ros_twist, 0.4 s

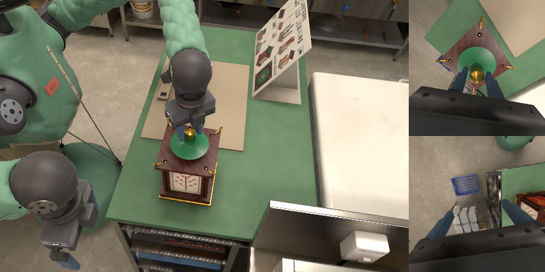R 492 -627 277, 0 0 -100, 0 100 0, 110. L 673 -337 250, 0 0 -100, 84 54 0, 40. Base. Camera 718 -836 896, -1 61 -80, 100 7 4

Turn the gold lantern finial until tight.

right_twist: {linear: {x: 0.000, y: 0.000, z: 0.000}, angular: {x: 0.00, y: 0.00, z: 0.00}}
right_gripper: {position: 0.110}
left_twist: {linear: {x: 0.001, y: 0.000, z: -0.001}, angular: {x: 0.00, y: -0.01, z: 2.01}}
left_gripper: {position: 0.040}
cmd_vel: {linear: {x: 0.000, y: 0.000}, angular: {z: 0.000}}
